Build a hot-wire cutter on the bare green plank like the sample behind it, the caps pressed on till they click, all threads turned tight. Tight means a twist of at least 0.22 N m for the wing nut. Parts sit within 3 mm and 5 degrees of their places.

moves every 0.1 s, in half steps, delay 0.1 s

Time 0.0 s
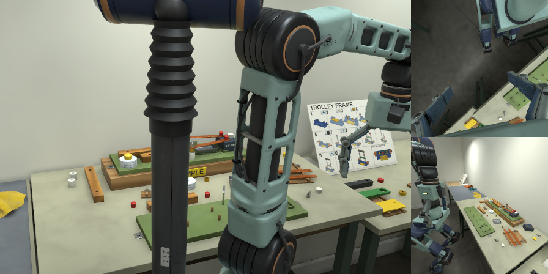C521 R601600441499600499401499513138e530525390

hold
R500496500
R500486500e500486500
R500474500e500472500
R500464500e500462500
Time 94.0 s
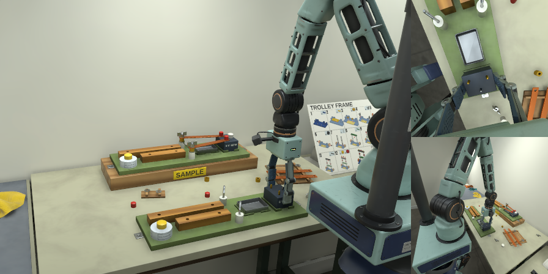C521 R565649516503600499460502591074e578498487

hold
hold
R498502499500500500513
hold
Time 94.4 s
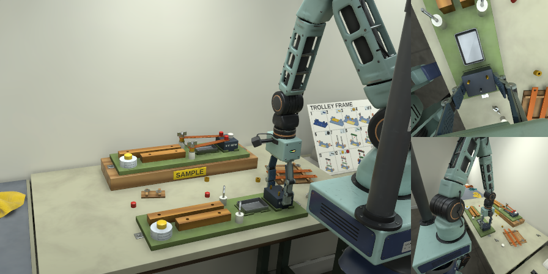C521 R565650516503600500460501591074e577498487

hold
hold
hold
hold
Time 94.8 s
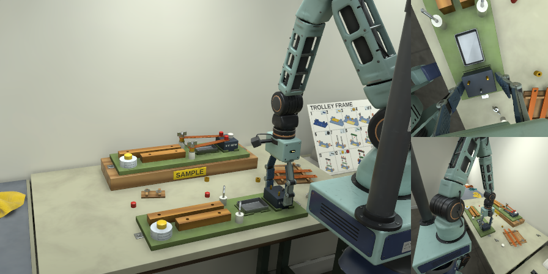C521 R565650516503600500460501591087e577498487

R500476500
R500452500
R503446499
R503456499
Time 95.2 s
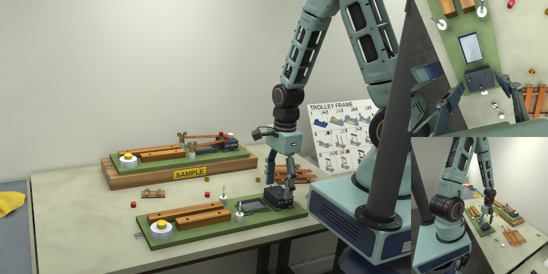C521 R565643516502600500460501591087e581495482

R500476500
R500492500
hold
hold
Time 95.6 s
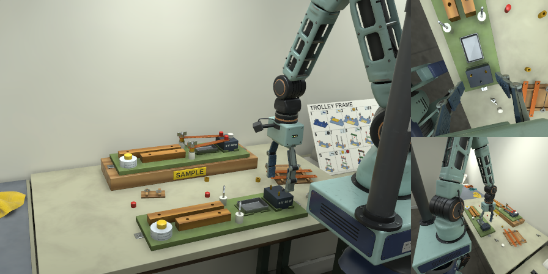C521 R565639516503600500460501591087e585492478

R506492523500502500460
R513486549500504500460
R519490573500508500460
R522500585500510500460
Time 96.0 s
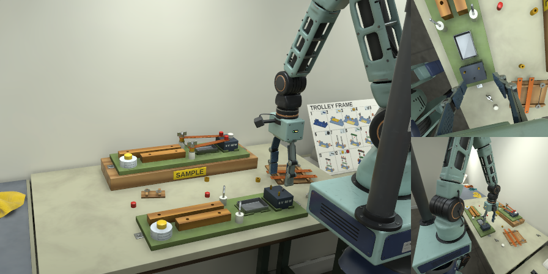C521 R567637523502600500462501592069e586492479

R524506593500510500462
R524506593500508500500
R524506593502508501500e484526553
R524506593502510501500e486528554
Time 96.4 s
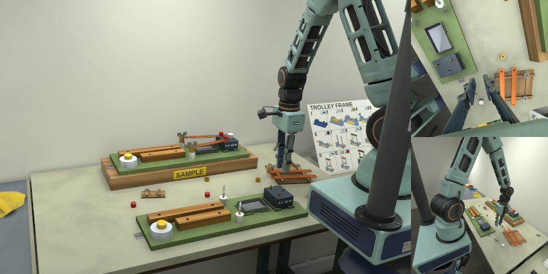C521 R572638543502600499468502595024e583497491

R524506593502510501500e492530554
R524506593502510501500e496534556
R525508591502510501500e497536555
R525508591502510501500
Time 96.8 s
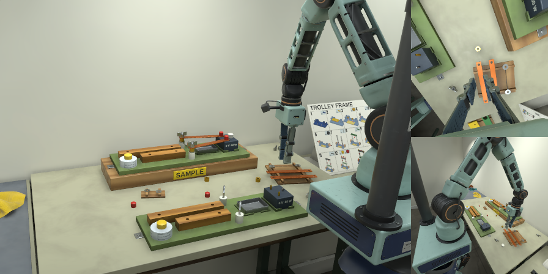C521 R578639564501600499476501597024e581504503

R522512588502508501500
R521518582502508501500
R516530560502506501500
R510534537502504501500
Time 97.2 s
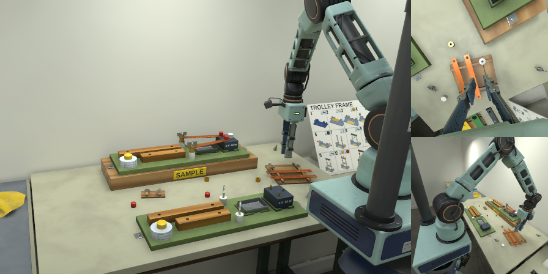C521 R583643582501600499482501598024e581513516

R504522518
hold
hold
R498500499
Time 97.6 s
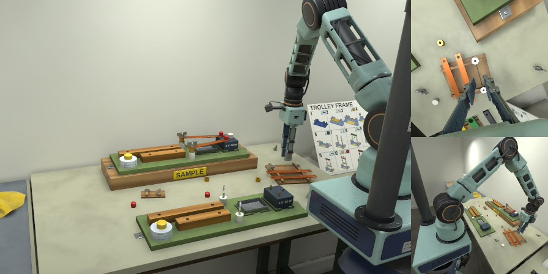C521 R584647586500600499483501599024e581518521

hold
hold
hold
R500518500
R500538500
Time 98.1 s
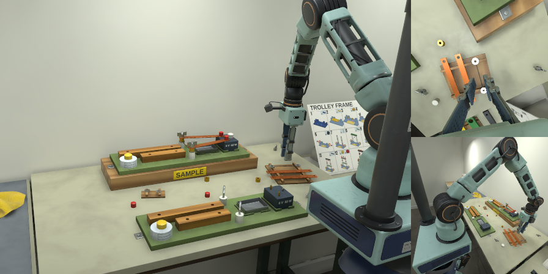C521 R583647586500600500483500599024e581518521

R499544502
R499536502
R500522500
hold
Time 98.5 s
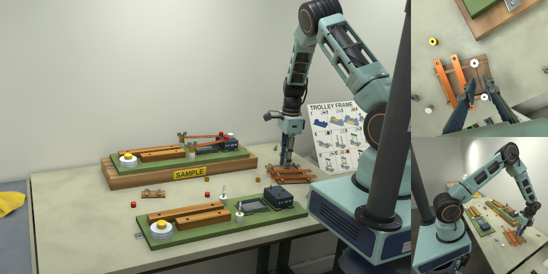C521 R583656586501600499483501599024e580523525

hold
hold
R500500500500498500476
hold
hold
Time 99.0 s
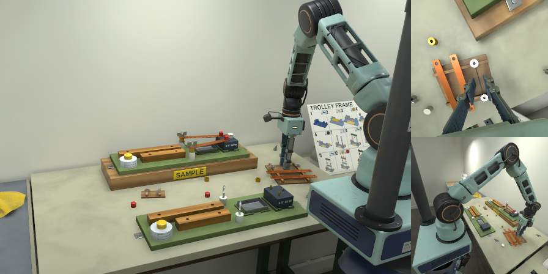C521 R583656586500600499483501598024e580523525

hold
hold
hold
hold
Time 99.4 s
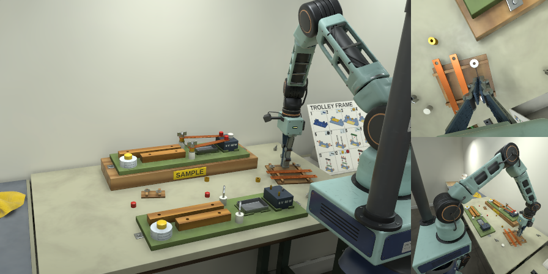C521 R583656586500600499482501598003e580523525

hold
hold
hold
R499474497500498500500
R493450487500494500500
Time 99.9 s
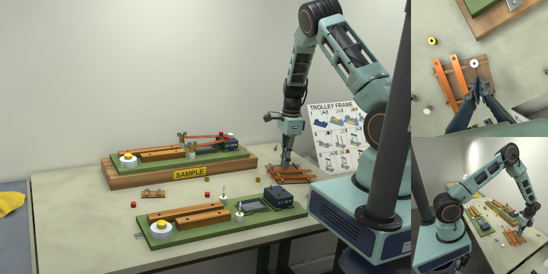C521 R583654586500600499482501598002e581522524

R476444463500478500500
R460454437498464499500
R452468423498454499500
R450480418498450499500
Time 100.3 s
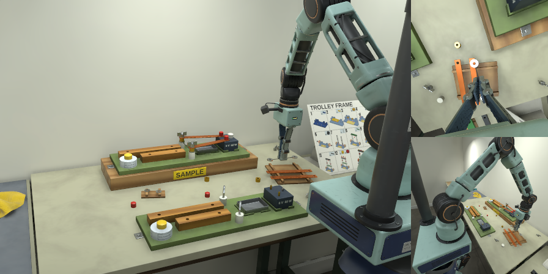C521 R577644576500600500463500593002e581513516

R448486417498450499500
R444486415497450501500
R446488416497450501500
R449488415500450500500
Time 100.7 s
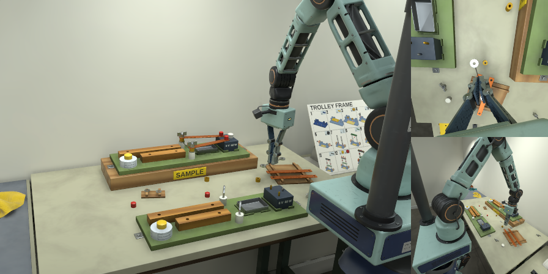C521 R566641557501600499430501572002e580505504

R448488417500450500500
R448486417497450501500
R448486417497450501500
R448486417498450499500
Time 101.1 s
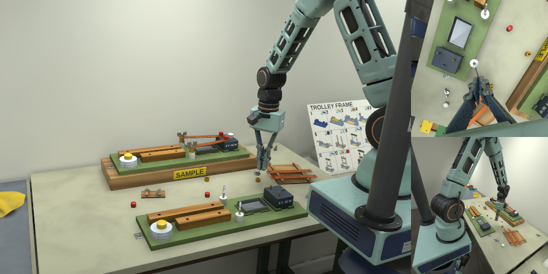C521 R553638536500600500406500535002e581498491

R448488417498452499500
R447488414498450499500
R446488416499450502500
R448488417499452502500
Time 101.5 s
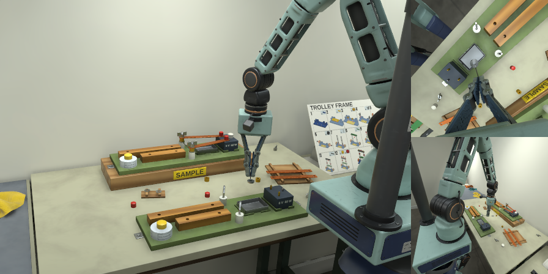C521 R542635520501600500400501502002e581496485

R448490417497452501500
R452498423498454499500
R461512440500464500500
R474524458499474502500
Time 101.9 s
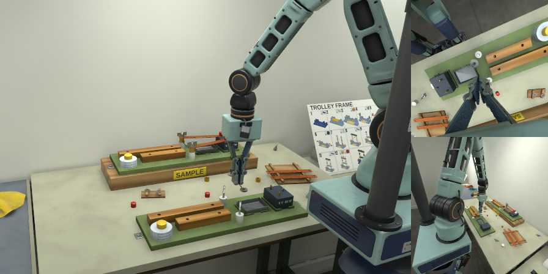C521 R532634503501600500406501467002e580495479

R488518480
R496506495
R500500500500500500500
hold
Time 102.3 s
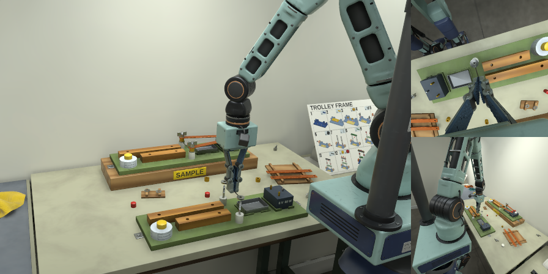C521 R529637499501600500408500460002e576496478

hold
R500508500
R499514502
R499518502
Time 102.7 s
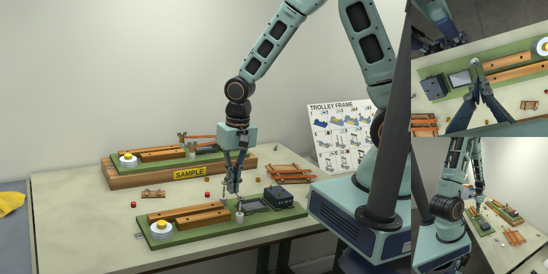C521 R529638499501600500409501460002e576496478

R500518500
R500524500
R500528500
R500526500
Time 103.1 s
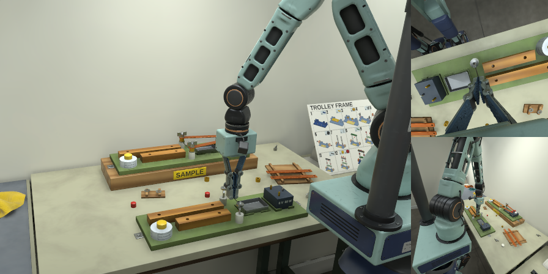C521 R529644499501600500409501460002e571499481

R500518500
R500508500
hold
hold
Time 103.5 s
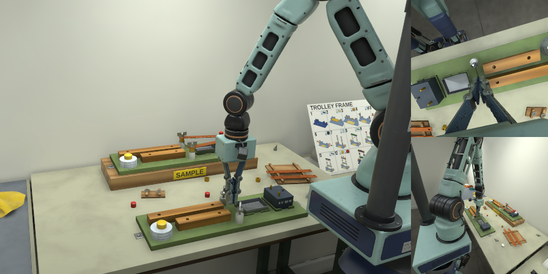C521 R529646499501600500409501460002e569501481

R500500500
R500502500
R500506500
R500512500
R500514500
R500512500
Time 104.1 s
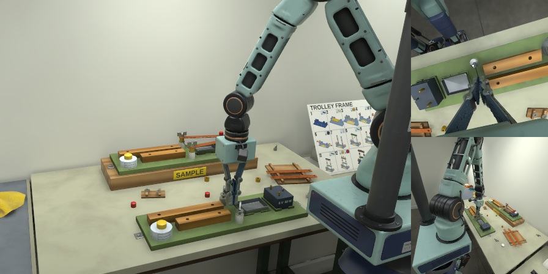C521 R529648499501600500409501460002e568501482

R500506500
R500502500
hold
hold
R500500500500500500510
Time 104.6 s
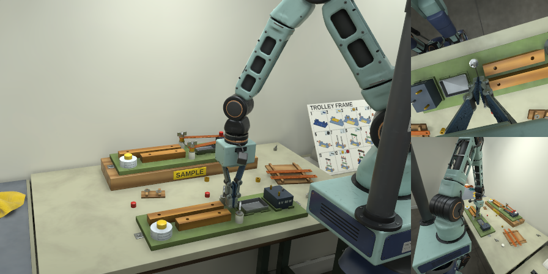C521 R529649499501600500409501460002e567502482

hold
hold
hold
hold
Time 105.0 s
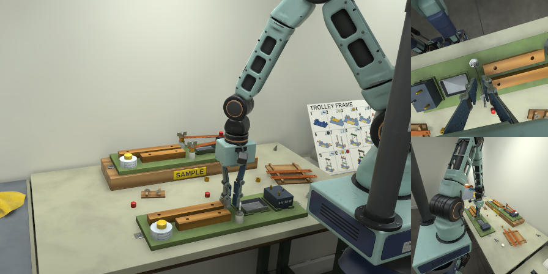C521 R529649499501600500409501460016e567502482

hold
R500474500500500500518
R498446504
R493432523
R486436549
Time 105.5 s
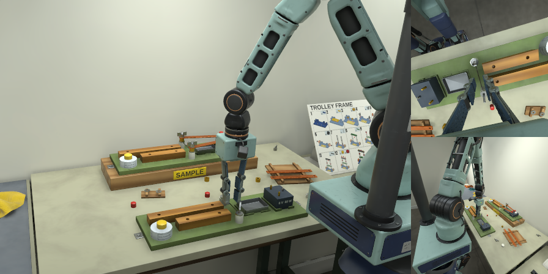C521 R529643500501600500409501460029e572499480

R477460576
R473488592
R469504599
R469508599
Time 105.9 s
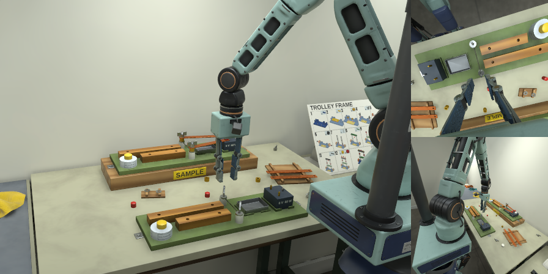C521 R525634515501600500409501460034e574499485

R470508597
R471508600
R472510598
R472514594
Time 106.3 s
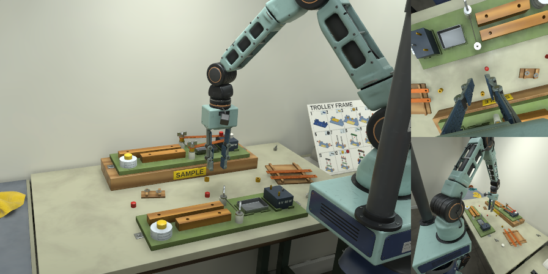C521 R518636537501600499409501460034e569507497

R475526584
R478538570
R485548542
R494548515
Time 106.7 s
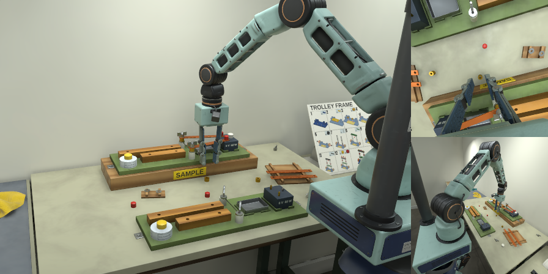C521 R512643557501600499409501460034e562522510

R499528502
hold
R501500498
hold
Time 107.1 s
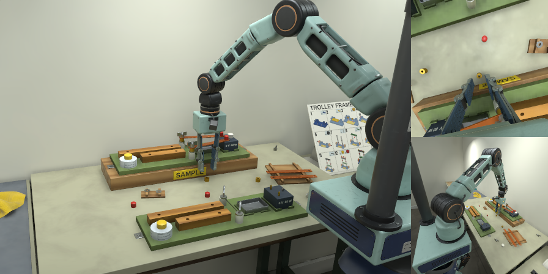C521 R512648557501600499409501460034e561523511

hold
hold
R501520498
R501540498
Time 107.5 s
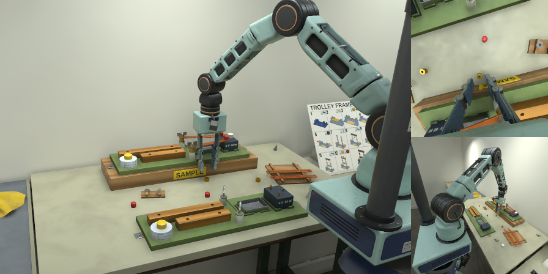C521 R512648557501600500409500460034e561523510

R501544498
R500536500
R500522500
hold
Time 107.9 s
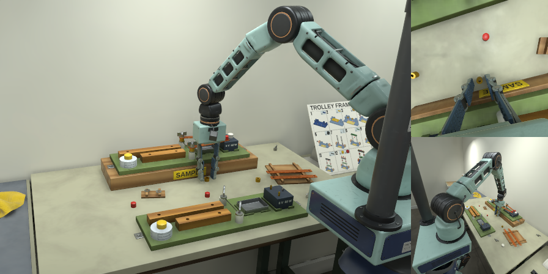C521 R512657557501600499409501460034e559528513

hold
hold
R500500500500500500475
hold
hold
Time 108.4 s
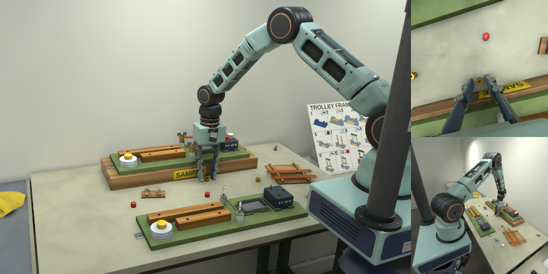C521 R512658557501600500409501460032e559528513

hold
hold
hold
hold
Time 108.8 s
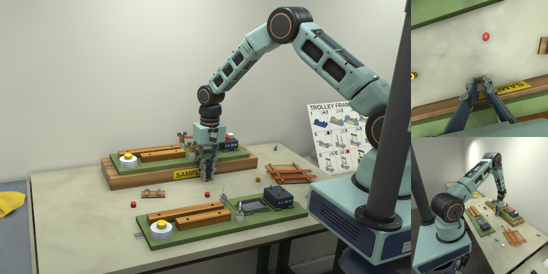C521 R512658557501600500409501460015e559528513

hold
R500474500
R501446498
R503422495
R506414485
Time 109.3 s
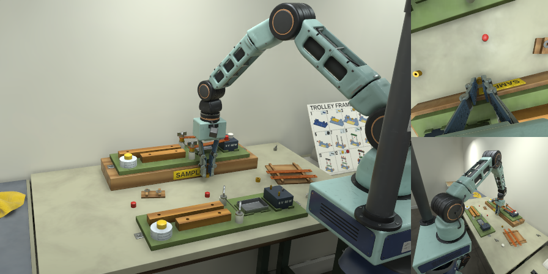C521 R512652557501600500409500460015e560525511

R511426456
R519448429
R522468413
R523480406
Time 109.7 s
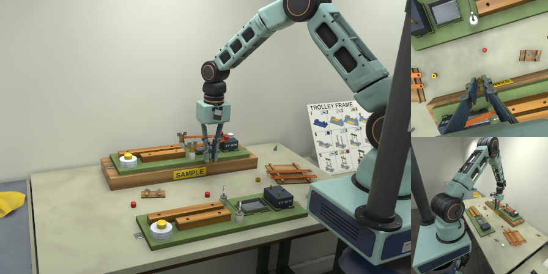C521 R514636548500600500409500460015e567512502

R524486405
R524488405
R525490407
R525498412499498497500
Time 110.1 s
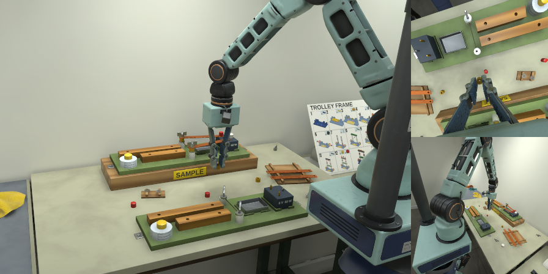C521 R520632527500600500408500460015e572502490

R518512430
R510524454
R505518478
hold
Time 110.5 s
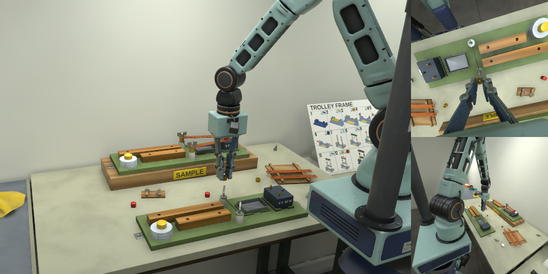C521 R524634512502600501409502459015e574499483

hold
hold
hold
R500508500500502500500
R500514500
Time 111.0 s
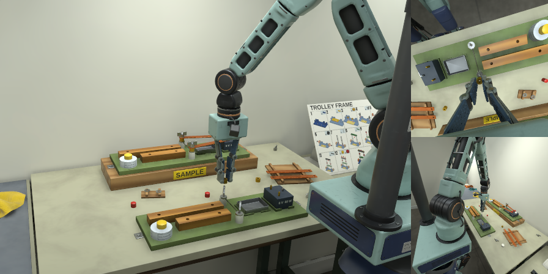C521 R524635511501600500409501459015e574499483

R500518500
R500518500
R500524500
R500528500
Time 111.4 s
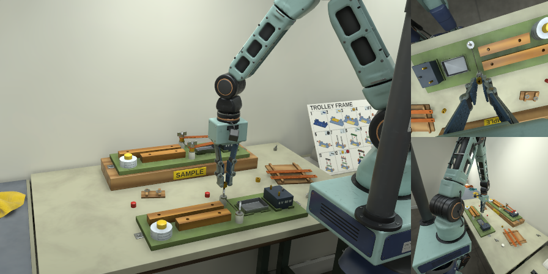C521 R524639511502600500408501460015e572500484

R500526500
R500518500
R500510500
hold
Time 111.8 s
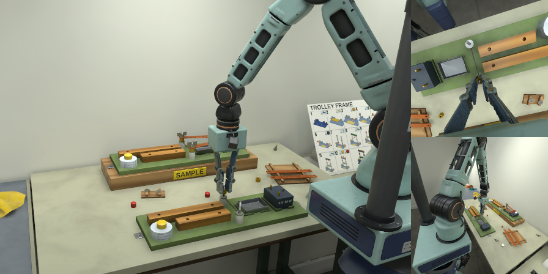C521 R524644511502600500408501460015e568503486

hold
R501506498
R501514498
R500512500
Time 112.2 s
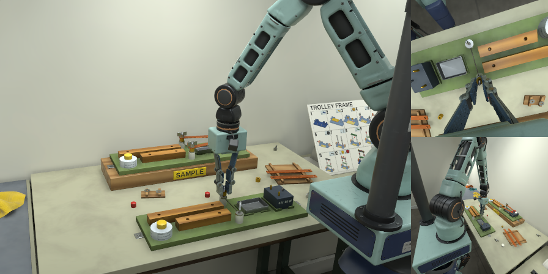C521 R524645511501600500408501460015e568503486

hold
hold
R500500500499500502514
hold
R500500500500500500500
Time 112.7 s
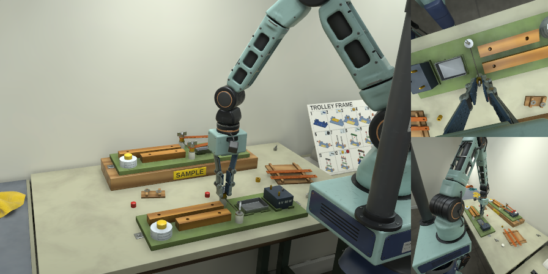C521 R524646511501600500408501460016e567504487

hold
hold
hold
R500476500500500500505
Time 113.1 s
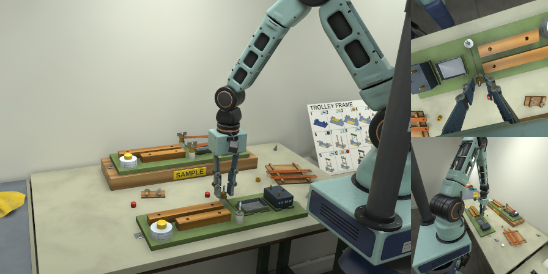C521 R524646511501600500408501460029e567504487

R501450503
R509432514
R518432530
R533460553
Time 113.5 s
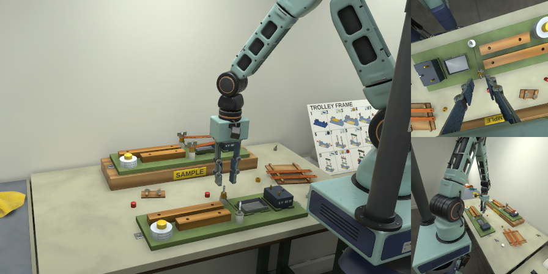C521 R525635513501600500408501460034e573499484

R547492571
R553514581
R551522580
R551524580
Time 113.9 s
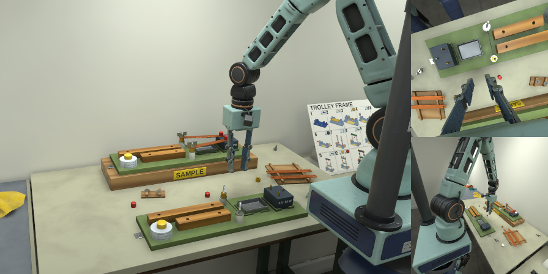C521 R536634528501600499408500460034e579498489

R553522581
R552522578
R550524577
R549526575
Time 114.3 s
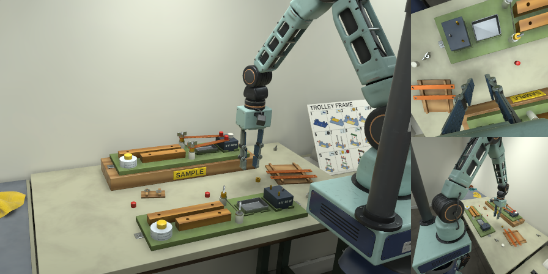C521 R547639546501600499408500460034e582502500

R545530570
R533536550
R522538532
R510524516
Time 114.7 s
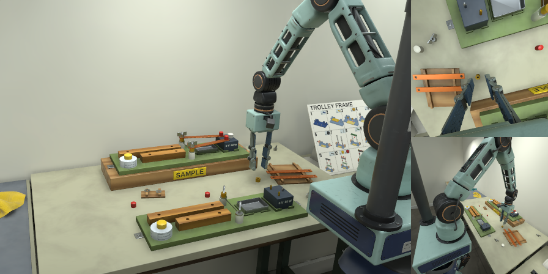C521 R555646559501600499408500460034e584508510

hold
hold
hold
hold
